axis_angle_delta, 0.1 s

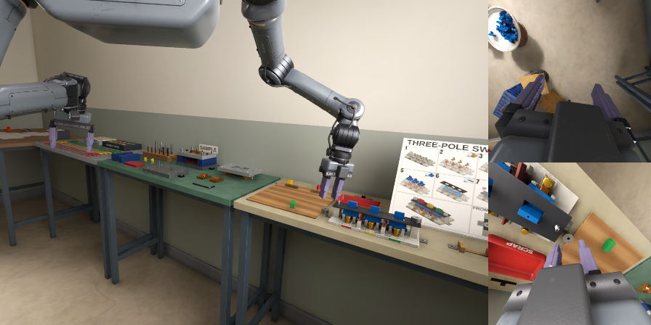R 241 -535 62, 7 11 -99, -19 98 10, 36. L 314 358 177, 10 20 -97, 38 -91 -15, 94. Base. Camera -573 -210 334, 98 -4 -21, -3 -100 5

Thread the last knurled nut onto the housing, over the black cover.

right position: 0.0 0.0 -0.9; rotation: -0.20 -0.16 -0.97 0.4
left position: 0.0 0.0 0.0
